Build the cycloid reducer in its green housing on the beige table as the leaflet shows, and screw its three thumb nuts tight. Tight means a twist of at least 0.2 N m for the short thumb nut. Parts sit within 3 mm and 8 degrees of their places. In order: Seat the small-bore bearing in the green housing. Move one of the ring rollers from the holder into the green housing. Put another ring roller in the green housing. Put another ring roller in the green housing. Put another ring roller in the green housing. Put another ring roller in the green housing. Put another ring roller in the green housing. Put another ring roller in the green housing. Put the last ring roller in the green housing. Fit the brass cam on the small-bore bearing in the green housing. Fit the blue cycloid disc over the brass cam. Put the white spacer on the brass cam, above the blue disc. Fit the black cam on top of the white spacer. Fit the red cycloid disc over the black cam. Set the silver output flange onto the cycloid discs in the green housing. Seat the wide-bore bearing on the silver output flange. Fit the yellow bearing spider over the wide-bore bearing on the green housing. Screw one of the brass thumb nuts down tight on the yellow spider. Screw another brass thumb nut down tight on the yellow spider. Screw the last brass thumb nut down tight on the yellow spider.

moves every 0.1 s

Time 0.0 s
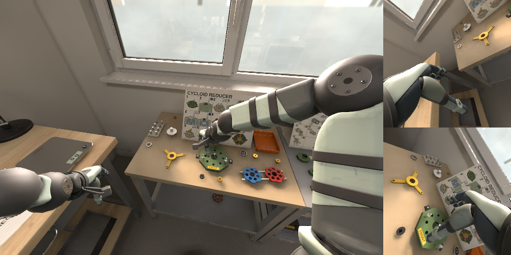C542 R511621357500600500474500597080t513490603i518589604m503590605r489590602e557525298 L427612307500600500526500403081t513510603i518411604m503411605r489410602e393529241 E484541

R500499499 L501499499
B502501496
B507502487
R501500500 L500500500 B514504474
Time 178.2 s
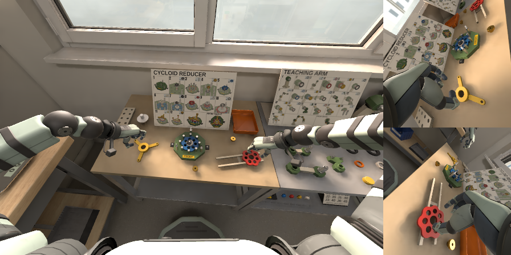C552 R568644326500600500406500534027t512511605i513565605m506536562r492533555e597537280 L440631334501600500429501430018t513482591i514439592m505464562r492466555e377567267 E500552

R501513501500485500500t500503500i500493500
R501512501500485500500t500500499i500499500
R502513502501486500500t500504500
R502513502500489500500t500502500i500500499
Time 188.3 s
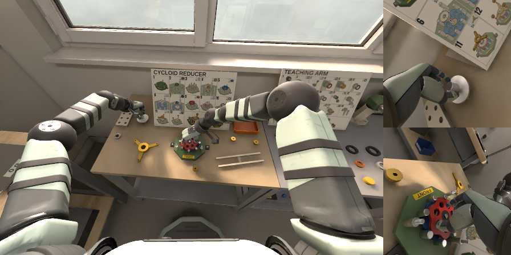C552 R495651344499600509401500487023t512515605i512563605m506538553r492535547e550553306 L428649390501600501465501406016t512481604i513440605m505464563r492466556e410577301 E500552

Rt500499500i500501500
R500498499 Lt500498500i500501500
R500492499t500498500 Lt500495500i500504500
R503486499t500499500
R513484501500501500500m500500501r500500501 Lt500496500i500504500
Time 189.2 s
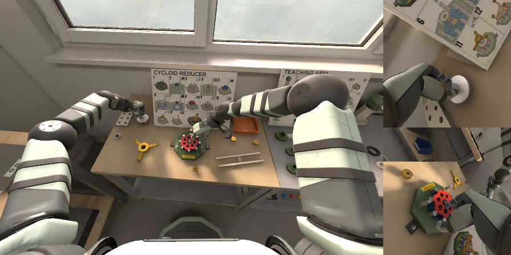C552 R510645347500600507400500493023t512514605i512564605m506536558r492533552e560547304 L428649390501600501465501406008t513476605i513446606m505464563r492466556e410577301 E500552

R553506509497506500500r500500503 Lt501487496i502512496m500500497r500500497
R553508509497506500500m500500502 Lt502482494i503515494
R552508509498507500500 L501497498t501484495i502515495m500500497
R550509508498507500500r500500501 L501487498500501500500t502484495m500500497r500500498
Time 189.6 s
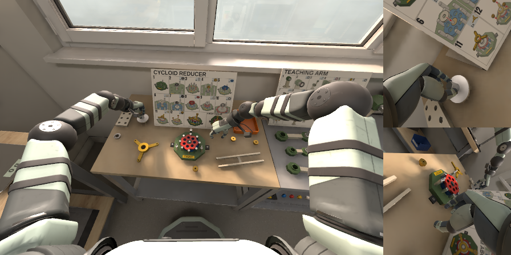C552 R531648351500600503400500502023t512514605i512564605m506537562r492533555e572551302 L428649390501600501465501406006t513474604i514447605m505463560r492466553e410577301 E500552

R548509507498506500500 L502474497500503500500r500500498
R541508507498504500500 L506460495500508500500m500500497r500500498
R532507505499502500500 L511452491500513500500r500500498
R520505503500501500500 L519452486500515500500
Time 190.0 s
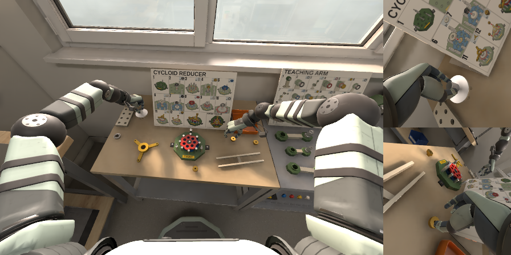C552 R549652354500600500400500509023t512514605i512564605m506537562r492533555e580557301 L431635388501600501455501411006t513474604i513447605m505463556r492466550e408568300 E500552

R512505501m500500501 L527458481500516500500m500500498r500499498
L535468476499516500500e498484496
R501501499 L539478473499516500500
L542488472500516500500t501484495m500499498r500499498
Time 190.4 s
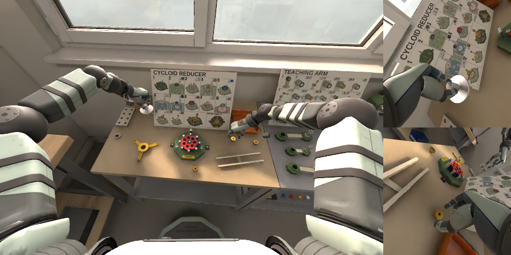C552 R552654355500600500400500509023t512514605i512564605m506536563r492533555e581560301 L444621379500600501436501423006t513474604i513447605m506463554r492465549e405560297 E500552

L544494471500516500500
L545499470500516500500
L545503470500516500500
L544507471500516499500
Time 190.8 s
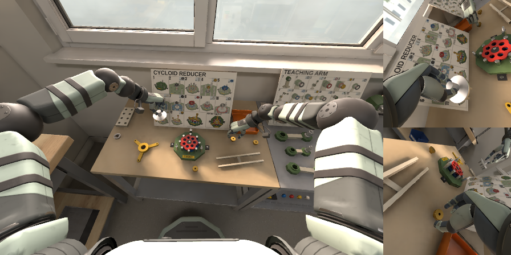C552 R552654355500600500400500509023t512514605i512564605m506537563r492533555e581560301 L463621367500600501420501440006t512474604i513447605m506462553r492464547e406558297 E500552

L544510471500516499500e510508508
L543514471500516500500
L542516472499516500500
L540517473500515500500
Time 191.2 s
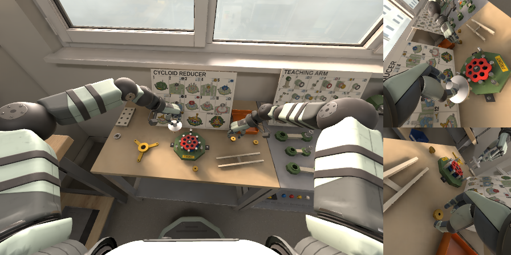C552 R552654355500600500400500509023t512514605i512564605m506537563r492533555e581559301 L481626356500600501408501461006t512474604i513447605m506462553r492464547e410560300 E500552

L537517475500513500500
L531516479500510500500
L524515483500506500500
L514512489500503499500
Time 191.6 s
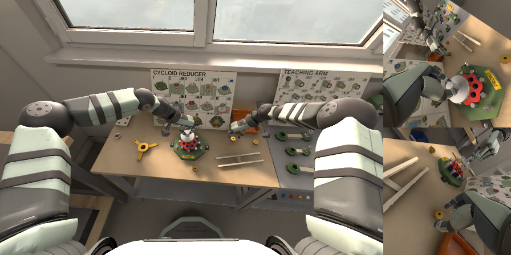C552 R552654355500600500400500509023t512514605i512564605m506537563r492533555e581559301 L495634347500600501403500475006t512474604i513447605m506462553r492464547e417563303 E500552

L506509494
L502505497
L500501499
hold
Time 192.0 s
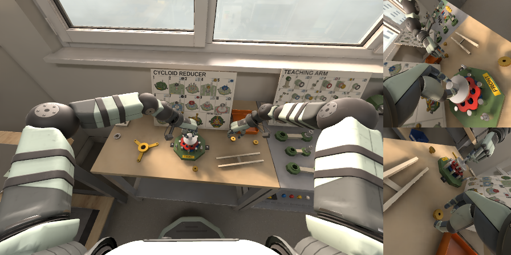C552 R552654355500600500400500509023t512514605i512564605m506537563r492533555e581559301 L497636346501600501403501476006t512474604i513447605m506462553r492464547e418565304 E500552

hold
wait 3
R498499499 L498499500
hold
hold
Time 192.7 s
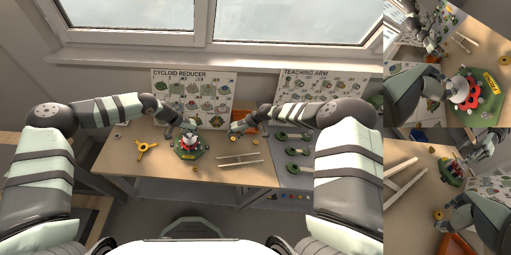C552 R551654355500600500400500509023t512514605i512564605m506537563r492533555e581559301 L496636346501600501403501476006t512474604i513447605m506462553r492464547e418565304 E500552

hold
R500499498
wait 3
L499500499
L498501499498498499500
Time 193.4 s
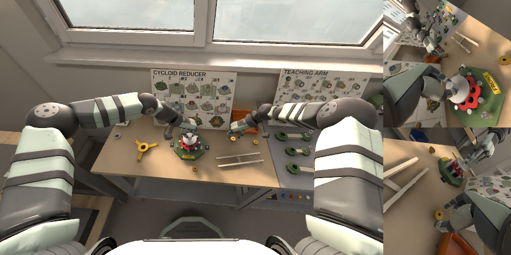C552 R551654355500600500400500509023t512514605i512564605m506537563r492533555e581559301 L496637346501600500403501476006t512474604i513447605m506462553r492464547e418565304 E500552

L497502499498498498500
L498502499
L499502499
L500502499
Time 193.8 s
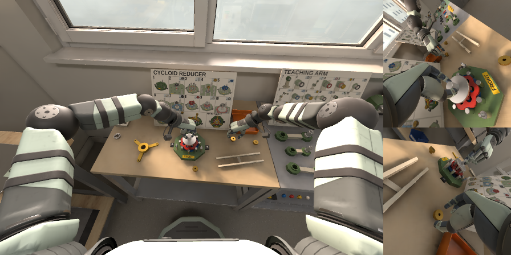C552 R551654355500600500400500509023t512514605i512564605m506537563r492533555e581559301 L496638346503600499403502474006t512474604i513447605m506462553r492464547e417566304 E500552

L500502499
L500503499
L500504499
L500504498
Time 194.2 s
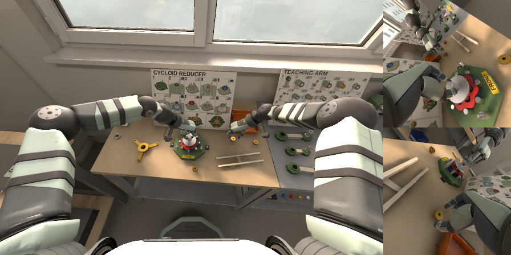C552 R551654355500600500400500509023t512514605i512564605m506537563r492533555e581559301 L496640346503600499403502474006t512474604i513447605m506462553r492464547e417567304 E500552

L499504498
L499504499
L499504499e501508501
L500504499
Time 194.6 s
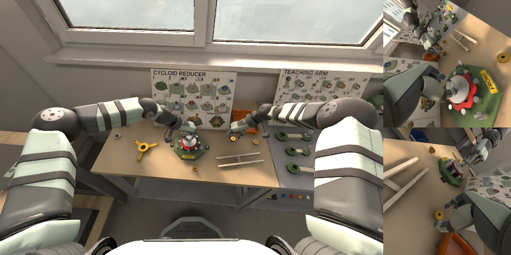C552 R551654355500600500400500509023t512514605i512564605m506537563r492533555e581559301 L496642346503600499403502474006t512474604i513447605m506462553r492464547e417569304 E500552

L499503499
L500501499500500500500
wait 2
L499499499
Lt501492498i501508498
Lt500501500i500501500
Li500499500
hold
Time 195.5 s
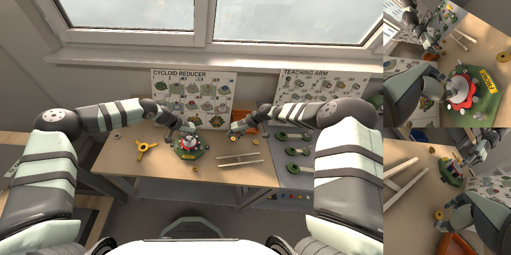C552 R551654355500600500400500509023t512514605i512564605m506537563r492533555e581559302 L496643346503600499403502474009t512475604i513445606m506462553r492464547e417570304 E500552

Lt500501500i500499500
hold
Lt500504500i500496500
Lt500503500
Li500498500m500501502r500501502
Lt500501500m500500505r500501504
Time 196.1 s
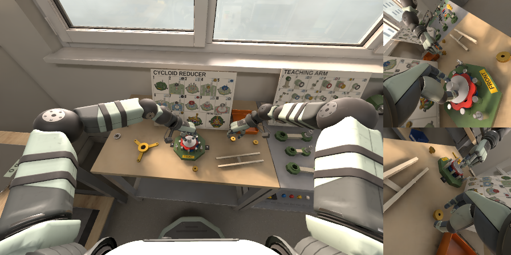C552 R551654355500600500400500509023t512514605i512564605m506537563r492533555e581559301 L495643346503600499403502474014t512479604i513441605m506463553r492464547e417570304 E500552

L500496499t501501500m500500505r500502505
L500490499m500500505r500501505
L500487499m500501504r500501504
L499488499m500501503r500500503
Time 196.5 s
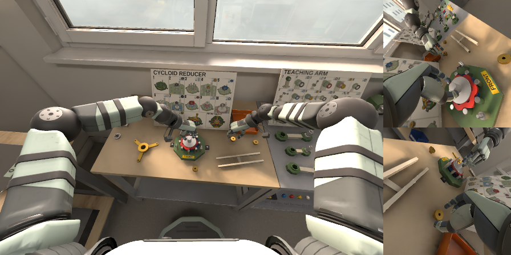C552 R551654355500600500400500509023t512514605i512564605m506537563r492533555e581559301 L496640346503600499403502474014t513479604i513441606m506463559r492466553e417568304 E500552

L499492498m500500503r500500502
hold
hold
hold
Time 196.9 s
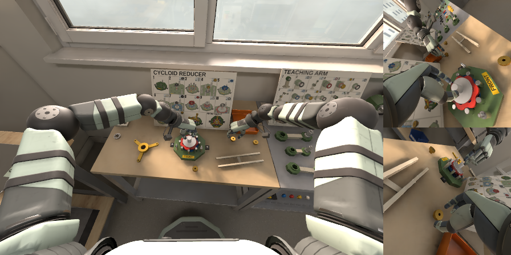C552 R551654355500600500400500509023t512514605i512564605m506537563r492533555e581559301 L495638346503600499403502474014t513479604i513441606m506463562r492466555e417567304 E500552

L490495501500497500500t500503500i500497500
L479491503500494500500t500507500i500494500
L466493504500489500500t500509500i500492500
L458499505500484500500
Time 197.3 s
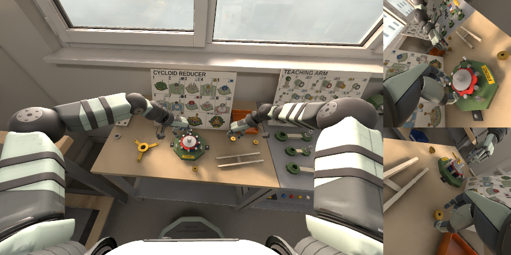C552 R551654355500600500400500509023t512514605i512564605m506537563r492533555e581559301 L485636348503600499407502463024t513486604i513435606m506463562r492466555e410565301 E500552

L455503506500482500500
L455505506500482500500t500501500e473506483
L455506506501482501500e474508482
R500499499 L455507506501482501500e476509482
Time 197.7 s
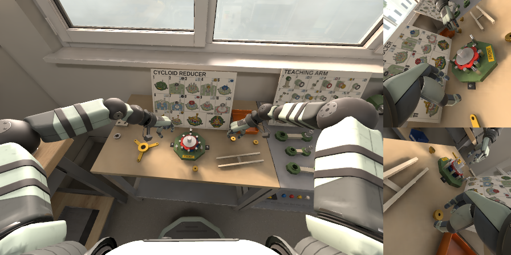C552 R551653355500600500400500509023t512514605i512564605m506537563r492533555e581559301 L467638351502600500420502440028t513488604i513433606m506463562r492466555e398567293 E500552

L455508506500482501500
L456508505500481500500
L456509506500481500500
L456508506500482501500
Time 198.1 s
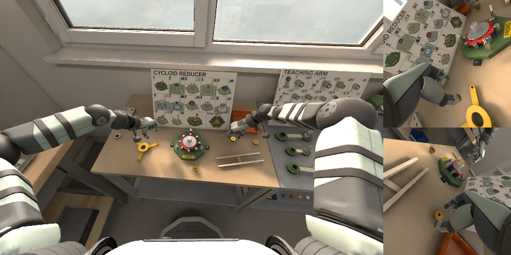C552 R552654355500600500400500509023t512514605i512564605m506537563r492533555e581560302 L448642354502600500440502420027t513488604i513433606m506463562r492466555e390570286 E500552

L456508506500482501500
L456508506500482501500
L457509506500482500500
L456509506500482500500e492508490
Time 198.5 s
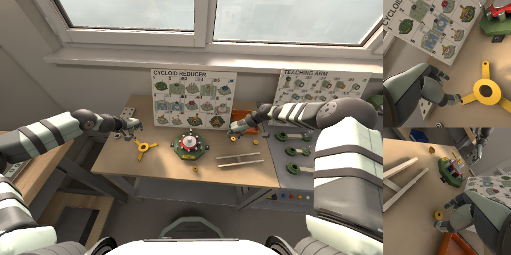C552 R552654355500600500400500509023t512514605i512564605m506537563r492533555e581560302 L429646357502600500462501407027t513488604i513433606m506463562r492466555e385571280 E500552

L456510506500482501500e493509490
R500499499 L456510506500481501500
L457509507501481501500
L458509506501483501500
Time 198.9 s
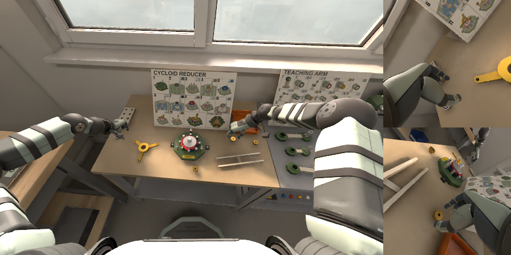C552 R552654355500600500400500509023t512514605i512564605m506537563r492533555e581560302 L411650360501600501489501401027t513488604i513433606m506463562r492466555e382574276 E500552

L463508505500487501500
L469507504500491500500
L479506502
L488506500
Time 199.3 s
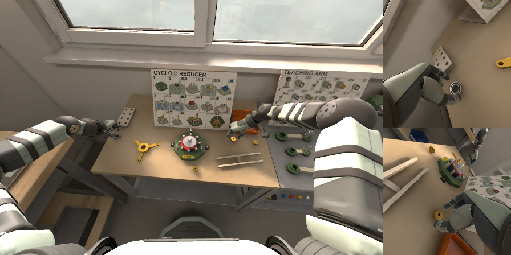C552 R552654355500600500400500509023t512514605i512564605m506537563r492533555e581560302 L399654362501600501500501400027t513488604i513433606m506463562r492466555e382575275 E500552

L496503500
hold
hold
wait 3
L501499499
